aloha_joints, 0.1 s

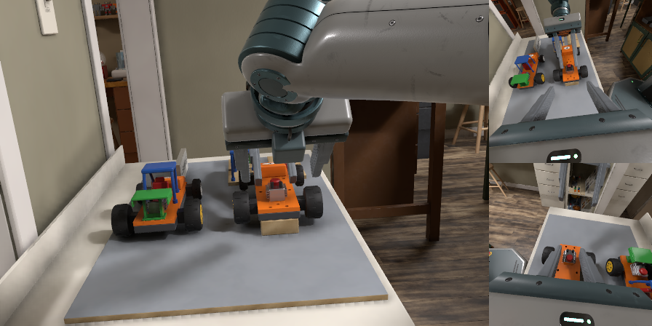R joints 101 50 -115 105 -49 32 -52, 627 -119 95, 14 74 -66, 98 -19 0, 45. L joints 88 33 -88 83 -48 62 -63, 655 19 151, -15 -75 -64, -98 19 0, 82. Torso joints 612. Camera 813 598 343, -18 -94 -29, -98 21 -7
[1.539, 0.584, -1.537, 1.449, -0.846, 1.082, -1.095, 0.64, 1.756, 0.868, -2.003, 1.826, -0.851, 0.564, -0.908, 0.35, 0.612]

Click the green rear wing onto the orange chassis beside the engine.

[1.539, 0.584, -1.538, 1.449, -0.847, 1.082, -1.095, 0.64, 1.817, 0.947, -1.984, 1.818, -0.794, 0.679, -0.954, 0.35, 0.613]
